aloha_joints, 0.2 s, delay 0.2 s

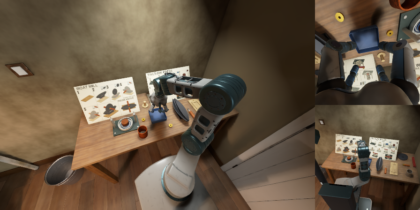R joints 58 -74 -8 126 12 45 -16, 487 -96 164, 30 -6 -95, 88 39 25, 88, tips 0 -53 157, 53 0 157, 0 53 158, -53 0 158. Torso joints 541. Base. Camera 13 129 715, 63 -30 -72, -42 -91 0
[1.011, -1.298, -0.134, 2.205, 0.204, 0.784, -0.276, 0.55, 0.000, -0.053, 0.157, 0.053, 0.000, 0.157, 0.000, 0.053, 0.158, -0.053, 0.000, 0.158, 0.541, 0.000, 0.000, 0.000]

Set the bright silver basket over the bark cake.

[1.153, -1.175, -0.143, 2.229, 0.192, 0.759, -0.389, 0.55, 0.000, -0.053, 0.157, 0.053, 0.000, 0.157, 0.000, 0.054, 0.158, -0.053, 0.000, 0.158, 0.541, 0.000, 0.000, 0.000]
